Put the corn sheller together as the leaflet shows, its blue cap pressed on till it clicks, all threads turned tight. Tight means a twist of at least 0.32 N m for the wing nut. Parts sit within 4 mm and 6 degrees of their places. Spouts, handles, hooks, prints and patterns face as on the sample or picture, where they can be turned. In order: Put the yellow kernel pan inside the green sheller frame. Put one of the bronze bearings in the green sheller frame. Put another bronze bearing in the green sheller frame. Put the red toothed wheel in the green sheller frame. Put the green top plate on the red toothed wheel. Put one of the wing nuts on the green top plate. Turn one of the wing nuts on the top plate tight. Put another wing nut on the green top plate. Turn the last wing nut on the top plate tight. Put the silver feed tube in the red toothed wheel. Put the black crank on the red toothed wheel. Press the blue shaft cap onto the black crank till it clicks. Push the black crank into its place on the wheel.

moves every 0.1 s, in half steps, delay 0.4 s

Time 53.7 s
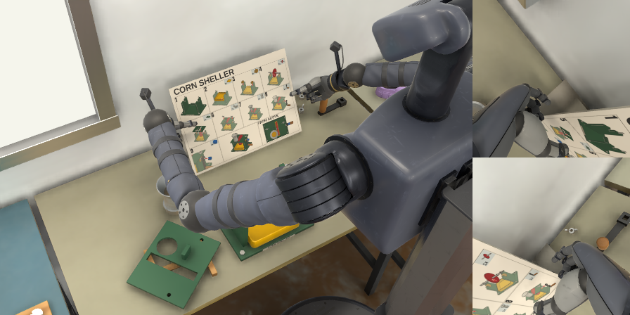C550 R550786562409541491521562576052t515501625i515593625m506543574r490540566l479539560e655724513 L464785517562550560564424497051t515498625i515408625m506456574r490460566l478461560e483738412

R501500479 L517500486
R509500477 L512500483
R511500477i500499500e517498494 L511500479
R511500477 L510498475
R512500474 L512500472
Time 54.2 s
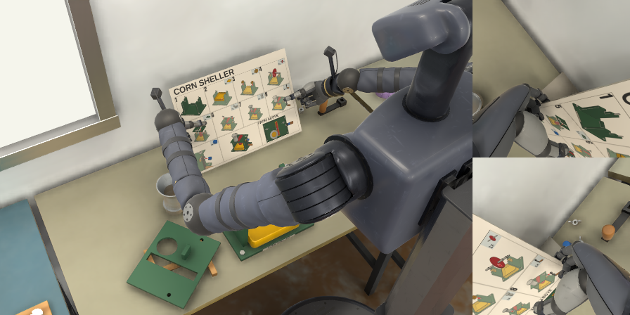C550 R545787557409541491521562575052t515501625i515593625m506543574r490540566l479539560e653727511 L470785518562550560565424498051t515498625i515408625m506456574r490460566l478461560e485740412

R514500472 L514500472
R515500470 L515500470
R515498470 L515498470
R516498471 L514498472
R516500471 L514500472
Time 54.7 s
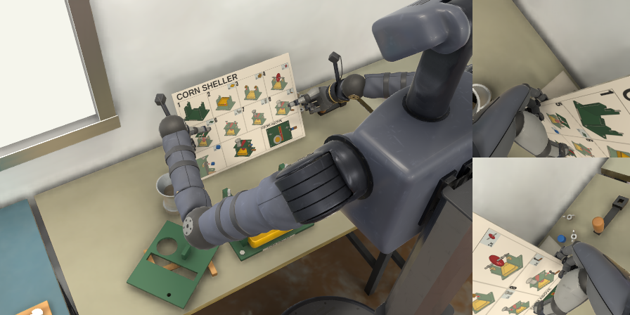C550 R548787550409541491521562575052t515501625i515592625m506543574r490540566l479539560e657728509 L474785511562550560565424498051t515498625i515407625m506456574r490460566l478461560e485743405

R513500470 L516500471e496502466
R513500470 L515500470
R512498474 L514500472
R511498479 L509498479
R507500486 L505500488
